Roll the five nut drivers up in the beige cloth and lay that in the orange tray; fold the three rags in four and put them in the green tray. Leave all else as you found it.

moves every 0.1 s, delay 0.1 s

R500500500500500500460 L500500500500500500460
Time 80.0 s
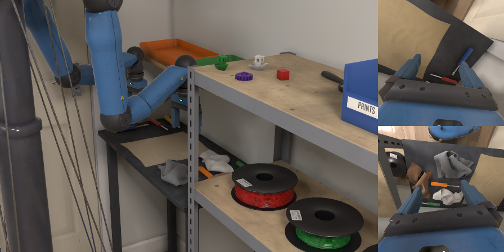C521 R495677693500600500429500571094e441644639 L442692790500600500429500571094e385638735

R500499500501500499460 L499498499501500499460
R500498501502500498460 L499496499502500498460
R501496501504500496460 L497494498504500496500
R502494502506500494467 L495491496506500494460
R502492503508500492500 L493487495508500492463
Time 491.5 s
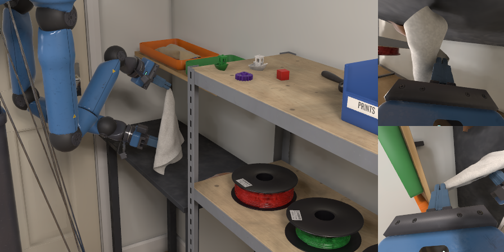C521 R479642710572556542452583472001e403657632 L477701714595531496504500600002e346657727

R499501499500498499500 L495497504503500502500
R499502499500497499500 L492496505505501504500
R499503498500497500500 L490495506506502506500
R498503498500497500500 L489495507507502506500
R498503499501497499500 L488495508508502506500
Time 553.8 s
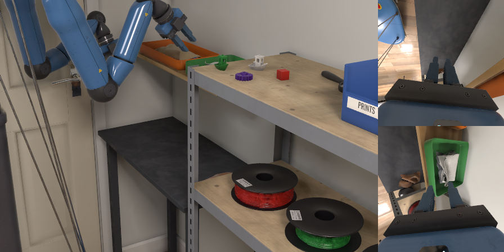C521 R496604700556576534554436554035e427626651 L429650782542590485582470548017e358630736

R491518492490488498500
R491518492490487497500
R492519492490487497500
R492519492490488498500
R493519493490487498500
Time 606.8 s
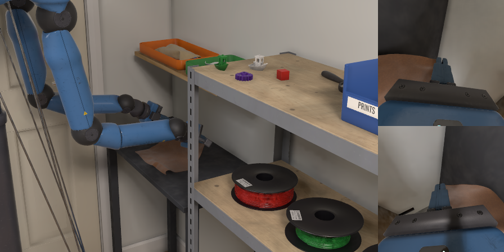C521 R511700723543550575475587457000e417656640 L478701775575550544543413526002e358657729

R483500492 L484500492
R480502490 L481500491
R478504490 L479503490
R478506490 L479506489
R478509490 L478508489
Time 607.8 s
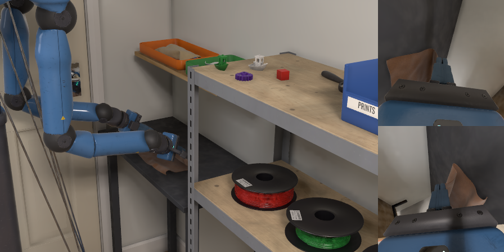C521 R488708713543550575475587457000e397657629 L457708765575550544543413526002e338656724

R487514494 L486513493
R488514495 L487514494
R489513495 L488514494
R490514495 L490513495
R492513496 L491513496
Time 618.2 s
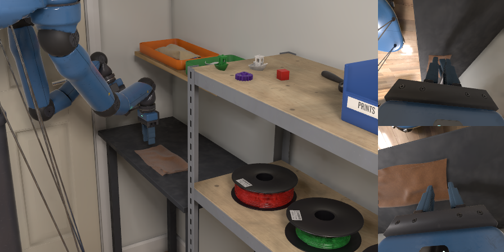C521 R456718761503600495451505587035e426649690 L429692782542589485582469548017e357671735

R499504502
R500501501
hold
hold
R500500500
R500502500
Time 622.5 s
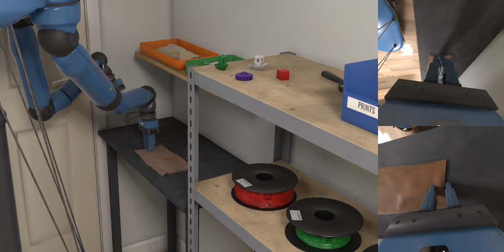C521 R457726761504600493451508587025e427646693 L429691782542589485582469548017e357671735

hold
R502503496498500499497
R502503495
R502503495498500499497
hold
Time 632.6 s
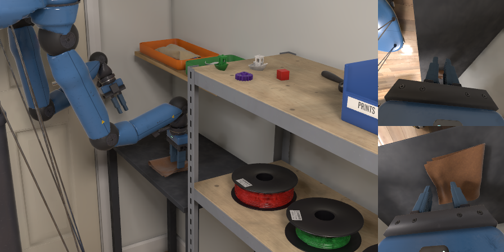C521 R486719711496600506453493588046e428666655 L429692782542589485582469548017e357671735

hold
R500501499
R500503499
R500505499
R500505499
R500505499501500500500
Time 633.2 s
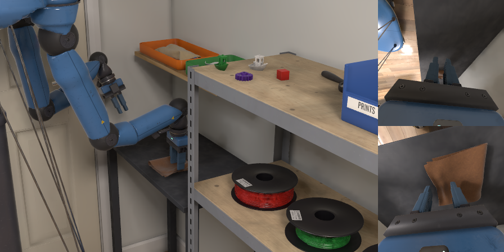C521 R486721710496600506453493588046e428666654 L429692782542589485582469548017e357671735

R500505500
R500505500
R500505500
R500506500
R500505500
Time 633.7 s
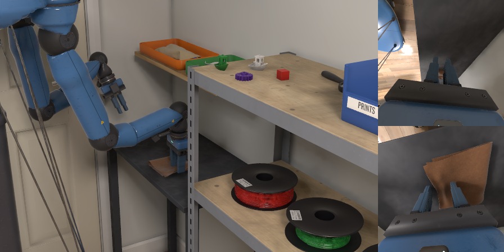C521 R486724710496600507453493588046e428666654 L429692782542589485582469548017e357671735

R500503500
R500503500
R500503500
hold
hold
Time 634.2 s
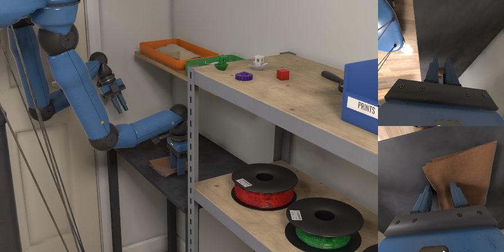C521 R486725710496600507453493588046e428666654 L429692782542589485582469548017e357671735

hold
R500501500
hold
R500501500
hold
R500502500
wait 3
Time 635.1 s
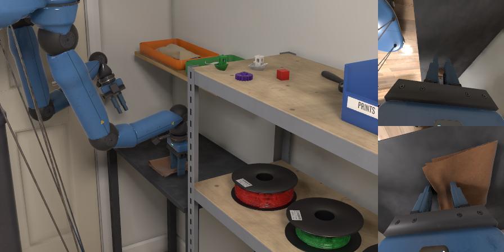C521 R486726710497600506453493588046e428666654 L429691782542589485582469548017e357671735

hold
R499502500500500500497
hold
R499502501
R499502501501499501497
R499502501
R499502501500500500497
R499502502
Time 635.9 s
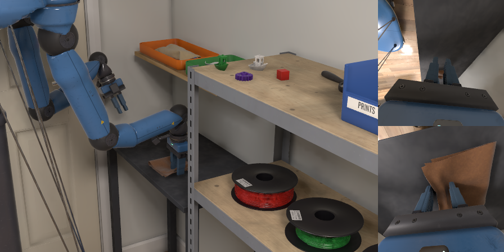C521 R486726711496600507452492587037e428666654 L429691782542589485582469548017e357671735

R499502502501500501497
hold
R499502501501500500497
R498502502
R498502502501500501497
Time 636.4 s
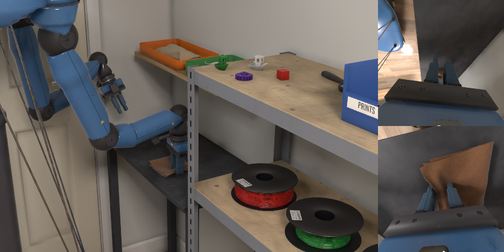C521 R486726711496600508452491587032e428666654 L429691782542589485582469548017e357671735

hold
R499502501501500501497
R499502502
R499502502501500500497
R498502502
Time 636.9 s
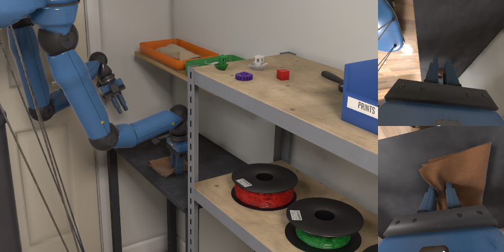C521 R485726712495599509453490587023e428666654 L429691782542589485582469548017e357671735

R498502502501500501497
hold
R499502501501500501497
R499502502
R499502502501500501497
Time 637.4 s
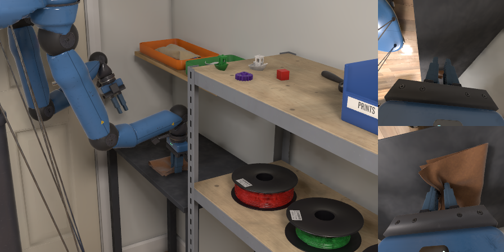C521 R485726713494599511453488587019e428666654 L429691782542589485582469548017e357671735

R498502502
R498502502502500501497
hold
R498502502501500501500
R498502502502500501497
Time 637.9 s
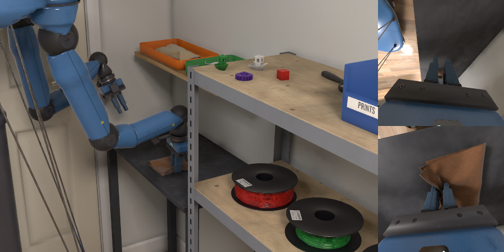C521 R485726713493599513453485587016e428666654 L429691782542589485582469548017e357671735

R498502502502500501500
R499502502502500502497
R498502502503500502500
R498502502503500501500
R499503501503500502500
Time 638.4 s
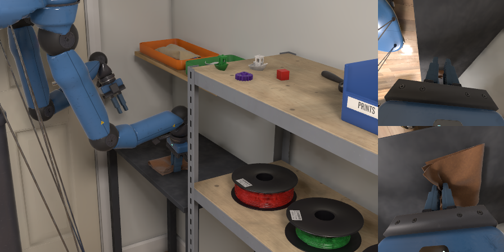C521 R484726714491598517453481586012e428667653 L429691782542589485582469548017e357671735

R499503501503500502500
R499502501502500501497
R499502501501500501500
R499502501501500501500
hold
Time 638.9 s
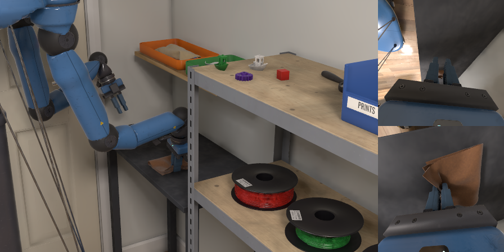C521 R484726714489597520453477586009e428667653 L429691782542589485582469548017e357671735

hold
R499502501500500500497
hold
hold
R498503499
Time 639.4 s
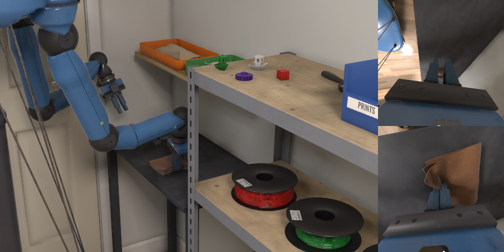C521 R485725714489597521453477585006e428667653 L429691782542589485582469548017e357671735

R498502499500500501497
hold
hold
hold
R497502498498500500500
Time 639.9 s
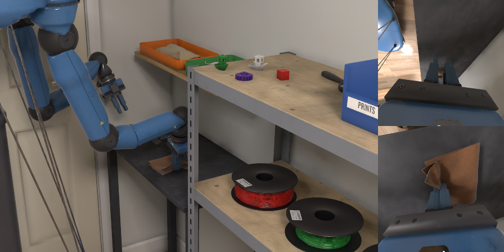C521 R485725715489597521453476585004e428667653 L429691782542589485582469548017e357671735

R497499499497500500505
R496494500496500499500
R496488502495501498500
R496484503496503497500
R496483504498504497500
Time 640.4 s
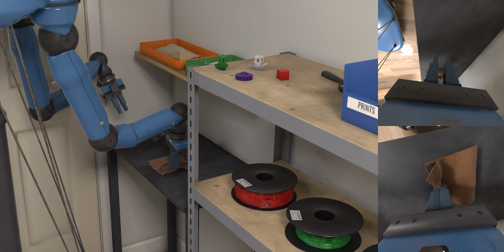C521 R483721715492598515454483587004e427667654 L429692782542589485582469548017e357671735

R496483505499505497500
R497483505500505497500
R498487504500504498500
R499492502500503499500
R499496501
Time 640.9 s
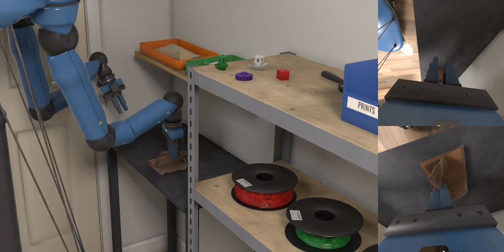C521 R481713717498599514461486591004e426667654 L429691782542589485582469548017e357671735

hold
R500500500
hold
hold
R501502500
R502504499500498501500
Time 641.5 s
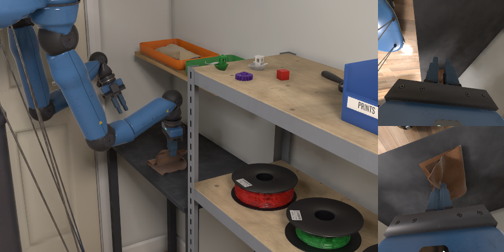C521 R481712717498599514461486591004e426667654 L429691782542589485582469548017e357671735

R503508498499496502500
R503512497499494502500
R503513497499495502500
R503512497499496501500
R503511497
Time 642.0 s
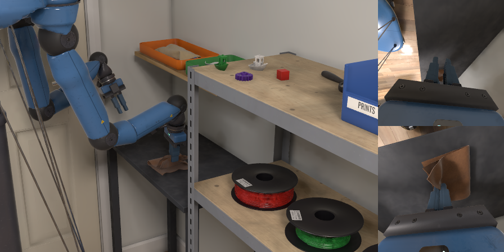C521 R483719716494599512454486588004e428666655 L429692782542589485582469548017e357671735

R502509497
R501507497
R501505498
hold
R500501499
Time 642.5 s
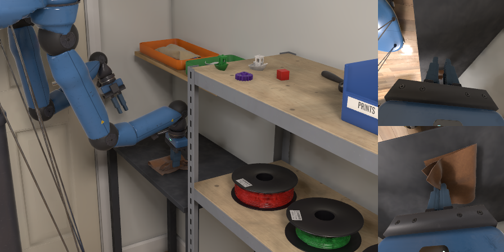C521 R484722715494599512454486587004e428666655 L429691782542589485582469548017e357671735

hold
R500500500
hold
R500501500
R500502499
R500503499
R500503500
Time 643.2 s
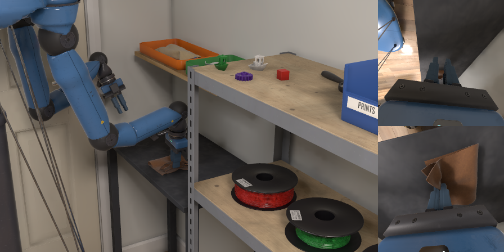C521 R484723715494599512454486587004e428666654 L429692782542589485582469548017e357671735

R500502500
hold
R500500500
hold
R500500500500500500540
R500499500500500500540
R500498500499500500540
R501496499498500499540
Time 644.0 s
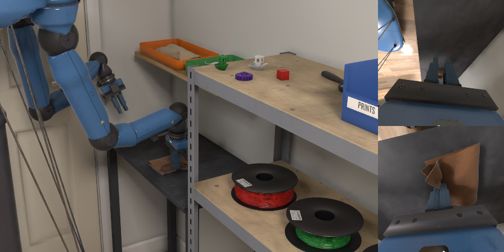C521 R484723715494599512454486588014e428666655 L429691782542589485582469548017e357671735

R501494498498500499540
R501492497498500499527
R502492496498500499500
R502492497497500498500
R501492498497500498500
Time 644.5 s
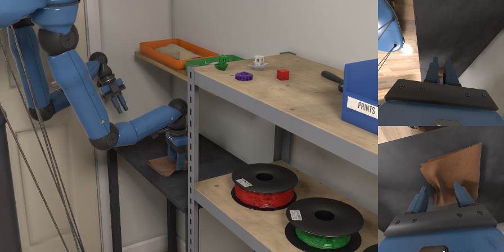C521 R485720713496600508453491588062e428666655 L429691782542589485582469548017e357671735

R501493499
R500494500
R500496500
hold
hold
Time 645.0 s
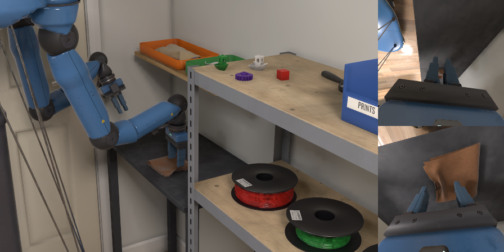C521 R485717713497600506453493588062e428666656 L429692782542589485582469548017e357671735

hold
R500502500
R499504500
R499505500
R499505501
R499505501
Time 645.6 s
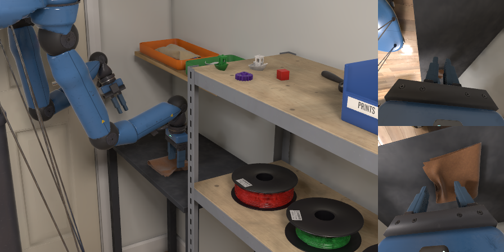C521 R485719713497600506453493588062e428666655 L429692782542589485582469548017e357671735

R500505501
R500505500
R500505500
R500506500
R500506500
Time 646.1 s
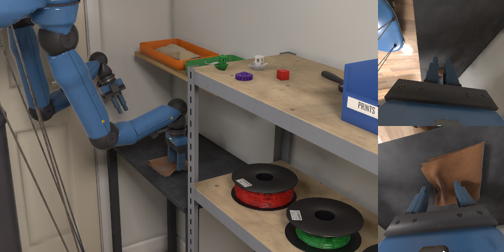C521 R485722713497600506453493588062e428666656 L429692782542589485582469548017e357671735

R500505500
R500505499
R500504500
R500503500
R500502500
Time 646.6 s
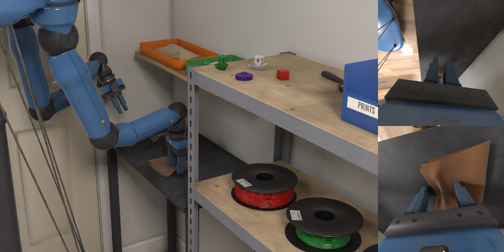C521 R485725713497600506453493588062e428666656 L429692782542589485582469548017e357671735

R500502500
hold
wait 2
R499500500
R499501500
R500502500
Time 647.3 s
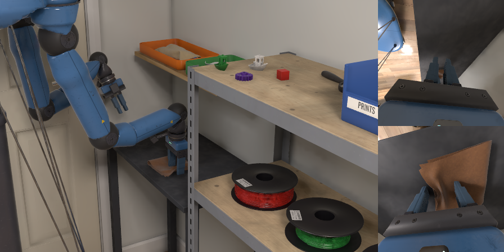C521 R485726713497600506453493588062e428666655 L429692782542589485582469548017e357671735

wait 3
R500502500
hold
hold
R500502500500499500497
hold
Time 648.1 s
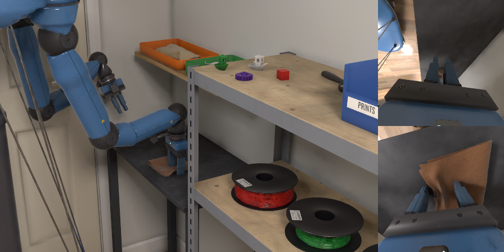C521 R485726713497600505453494588062e428666656 L429691782542589485582469548017e357671735

R500502501
hold
R499502502
R499501502501499501497
hold
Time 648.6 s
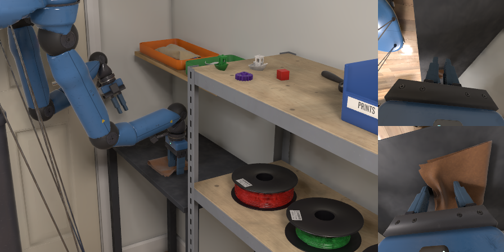C521 R484726714497600505452494588056e428666656 L429691782542589485582469548017e357671735

R499501502501500500497
hold
R499501501501500500497
R499501501
R499501502501500501497
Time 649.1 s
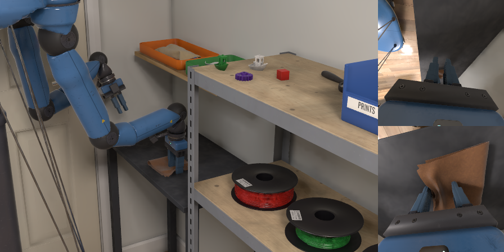C521 R484726714497600506452493588051e428666656 L429691782542589485582469548017e357671735

hold
R499502502500500500497
R498502502501500500500
R498502502501500501497
hold
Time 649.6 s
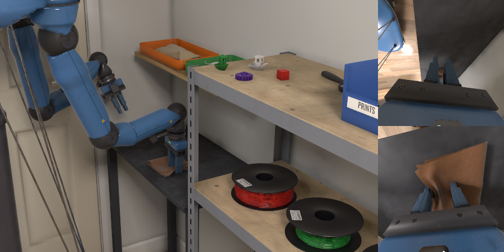C521 R484726715496600507452493588043e428666656 L429691782542589485582469548017e357671735

R499502502501500501497
R498502503
R498502503501500500497
hold
R499502502501500501497
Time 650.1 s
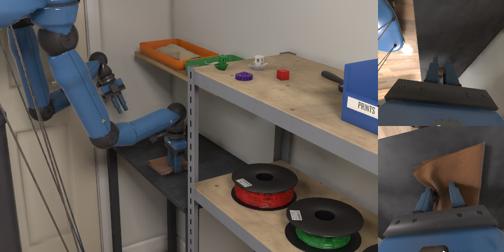C521 R484726716496600507452492588039e428666656 L429691782542589485582469548017e357671735

R498502502502500501500
R499502502502500501497
R499502502
R499501502501500501497
R498502503
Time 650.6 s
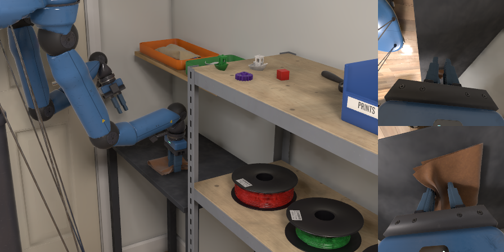C521 R483726716495600508452490587031e428666656 L429691782542589485582469548017e357671735

R499502502501500500497
R499502502502500501500
R499502502502500501497
R499502502
R499502502501500501497
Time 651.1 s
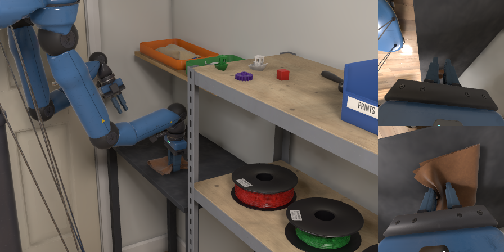C521 R483726717495599510453489587026e428666656 L429691782542589485582469548017e357671735

hold
R499501502502500501497
R499501503
R499502502502500501497
R499502502
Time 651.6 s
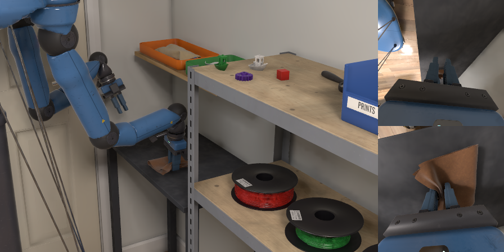C521 R482726718493599512453486587018e428666656 L429691782542589485582469548017e357671735

R499502502502500501497
R499502502502500501500
R499502502502500501497
R499502503502500501500
R499501503503500502497
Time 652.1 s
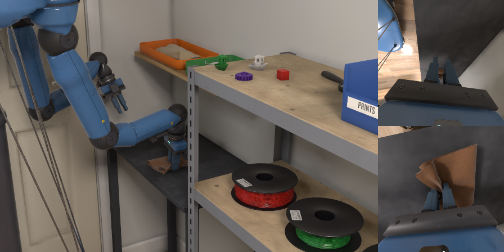C521 R482726718492599515453483587014e428666656 L429691782542589485582469548017e357671735

R499501503503500502500
R499501501503500501497
R499502501504500501500
R500502500503500502500
R500502500502500502500
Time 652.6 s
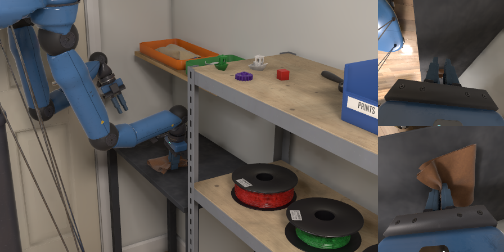C521 R482726719489597520454477585009e428666654 L429691782542589485582469548017e357671735

hold
hold
R499500501500500500497
R499499501499500499500
R499495502498500498506
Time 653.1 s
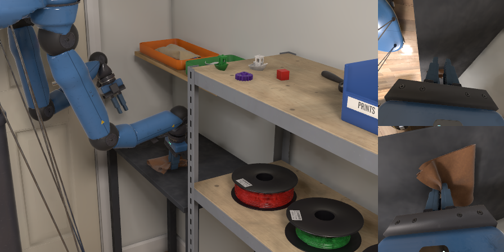C521 R482725719489597521454476585009e428666654 L429692782542589485582469548017e357671735

R499491502497500498500
R499488502496501498506
R499487502496501497500
R498485502498502497500
R497483503499504498500
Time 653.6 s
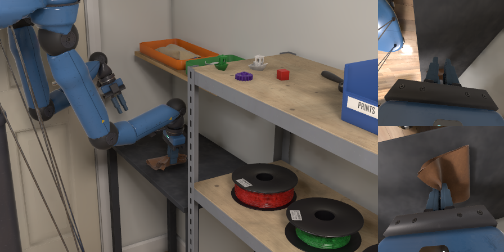C521 R481719720494599515454484587008e427666656 L429691782542589485582469548017e357671735

R496483503500505498500
R497484503500505497500
R498488502500504498500
R499492501500503499500
R499497500
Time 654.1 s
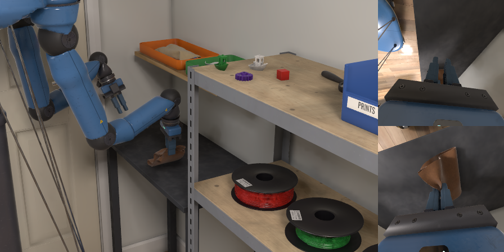C521 R479711722499599516461485591008e426667656 L429691782542589485582469548017e357671735

hold
hold
R500498500500501500500
R500497500501503499500
R499495500501505499500
R498493500501507499500
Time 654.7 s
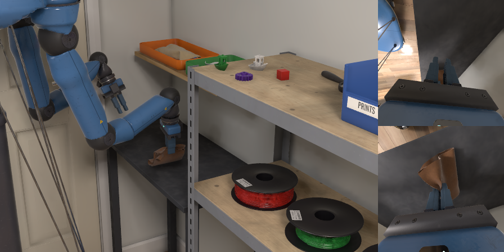C521 R479711722500599516464485592008e425667655 L429692782542589485582469548017e357671735

R499491500501509498500
R499491500501511498500
R499490500501511498500
R499490500501511498500
R498490500502512498500
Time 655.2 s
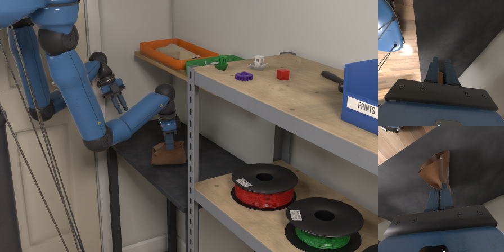C521 R479705722507598518481484597008e423668654 L429692782542589485582469548017e357671735

R498490499502512498500
R500491498502512498500
R500492497503513498500
R501493496505514498500
R502494495505514499500
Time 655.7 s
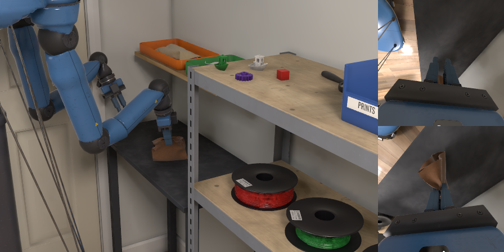C521 R478701721515597520505479598008e419669651 L429692782542589485582469548017e357671735

R502494494505515500500
R502494494506515499500
R502494495506515499500
R501495494506515499500
R502495494506515499500
